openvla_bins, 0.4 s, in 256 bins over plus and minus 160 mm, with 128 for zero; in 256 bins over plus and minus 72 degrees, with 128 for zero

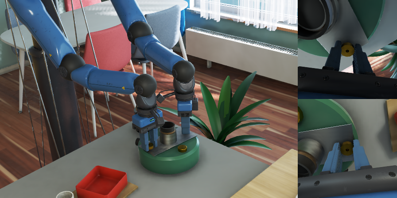R 2 156 1522, 6 89 45, -78 32 -53, 27. L 133 104 1607, 7 89 45, 9 -46 89, 28. Base. Camera 912, -7 -89 -45

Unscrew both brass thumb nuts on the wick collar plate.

128 128 128 128 131 130 113 128 128 128 128 131 129 114 128 128 128
